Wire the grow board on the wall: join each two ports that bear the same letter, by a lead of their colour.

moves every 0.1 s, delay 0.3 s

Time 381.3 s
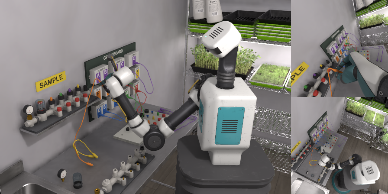C524 R450640604422553532539501592000t516536624i516556625m506545562r490543556l478542551e511683550

R509524519499492495500
R510525519499490494500
R510526518500488493500
R509526517501487491500
R509527515501486489500
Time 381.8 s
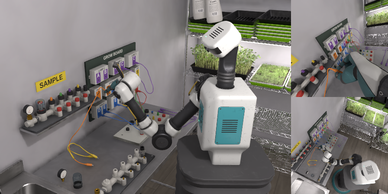C524 R453654614422560520526501597000t515536624i516556625m506545562r490543556l478542551e522694568

R508527513501486488500
R508527512501486487500
R508526511500487487500
R508523508499489488500
R507519505499491489500
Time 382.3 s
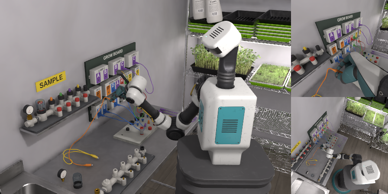C524 R458670623432573503502497600000t515536624i516556625m506545562r490543556l478542551e541697595

R505512502499494492500
R503506500499496495500
R501502499
hold
hold
